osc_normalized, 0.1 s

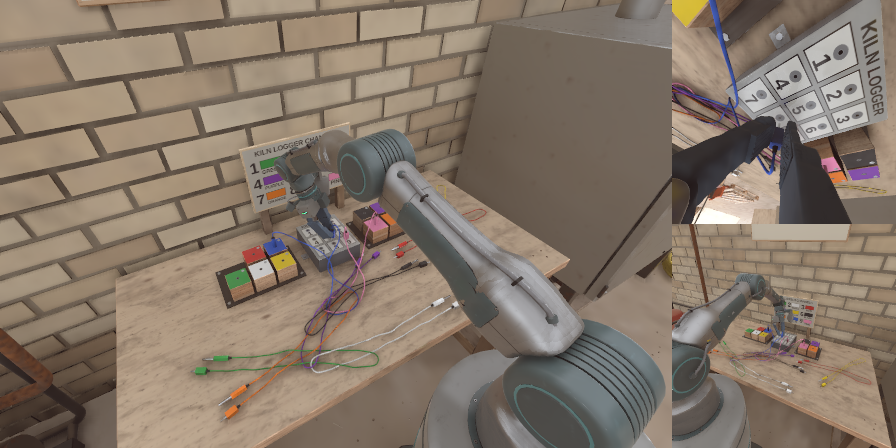R 698 -48 103, -28 -28 -92, 64 -77 4, 12. Base. Camera 45 324 760, 66 -40 -64, -54 -84 -3

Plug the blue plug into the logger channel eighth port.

[0.005, -0.002, -0.022, 0.000, 0.000, 0.000, 1.00, 0.000, 0.000, 0.000]
